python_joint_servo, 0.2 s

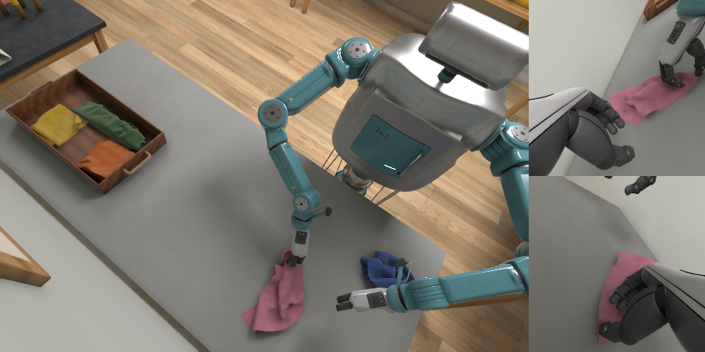R joints 71 25 -96 88 34 -46 56, 532 -46 817, 2 2 -100, 88 48 3, 31, tips 15 24 125, 21 70 125, 4 70 126. L joints 94 39 -108 84 91 -29 -1, 593 150 931, 6 -6 -100, -70 71 -9, 30, tips 15 -25 124, 21 -69 125, 4 -69 125. Torso joints 327. Base. Camera 856 -88 1792, -45 -20 -87, -58 80 12
right.servo_j([1.240, 0.442, -1.678, 1.528, 0.601, -0.799, 0.979])
right.gripper.move(0.031)
right.move_thumb(0.015, 0.024, 0.125)
right.move_index(0.021, 0.070, 0.125)
right.move_middle(0.004, 0.070, 0.126)
left.servo_j([1.644, 0.684, -1.884, 1.459, 1.588, -0.498, -0.015])
left.gripper.move(0.030)
left.move_thumb(0.015, -0.025, 0.124)
left.move_index(0.021, -0.069, 0.125)
left.move_middle(0.004, -0.069, 0.125)
torso.move(0.327)
base.move(0.000, 0.000, 0.000)

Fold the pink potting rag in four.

right.servo_j([1.233, 0.439, -1.678, 1.519, 0.596, -0.793, 0.979])
right.move_index(0.021, 0.069, 0.125)
left.servo_j([1.644, 0.684, -1.884, 1.458, 1.589, -0.498, -0.017])
left.move_index(0.022, -0.069, 0.126)
